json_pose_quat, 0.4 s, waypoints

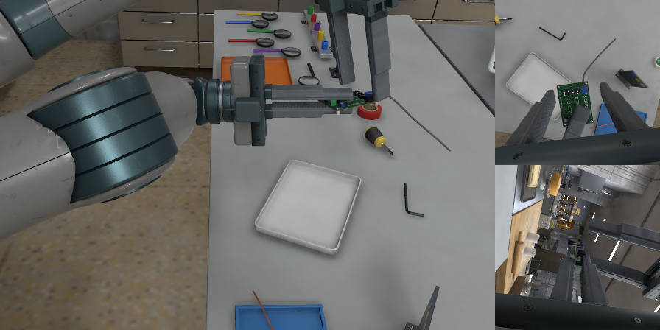R 681 267 295, 99 1 10, -10 16 98, 11. L 707 288 316, 28 -5 -96, 49 -85 19, 74. Camera 585 -378 652, -5 79 -61, 99 10 4
{"right": {"position": [0.681, 0.267, 0.295], "rotation": [0.563, 0.431, 0.513, 0.484], "gripper": 0.011}, "left": {"position": [0.707, 0.288, 0.316], "rotation": [0.064, 0.953, 0.267, 0.131], "gripper": 0.074}}

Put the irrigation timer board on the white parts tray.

{"right": {"rotation": [0.560, 0.436, 0.514, 0.481], "gripper": 0.000}, "left": {"position": [0.704, 0.292, 0.301], "rotation": [0.039, 0.934, 0.273, 0.228], "gripper": 0.071}}
